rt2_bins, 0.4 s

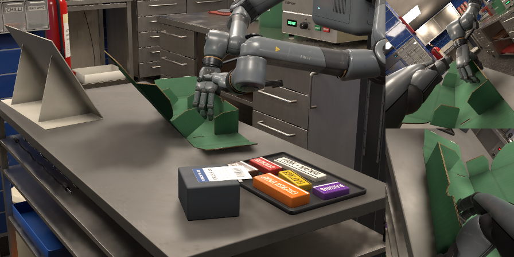R 497 -65 863, -6 -9 -99, 62 77 -11, 61, tips 18 10 124, 27 89 124, 6 84 125, -16 81 121. L 558 200 954, 4 -46 -89, -7 88 -46, 28, tips 61 -101 75, 33 -141 98, 6 -151 104, -22 -142 100. Base. Camera 1138 1726 1404, -29 -91 -30, -95 31 -1

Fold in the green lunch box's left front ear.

0 128 128 128 128 128 128 100 128 128 128 128 128 128 128 128 128 128 128 128 144 103 104 124 145 136 180 127 127 127 128 128 128 128 128 128 128 126 125 128 128 128
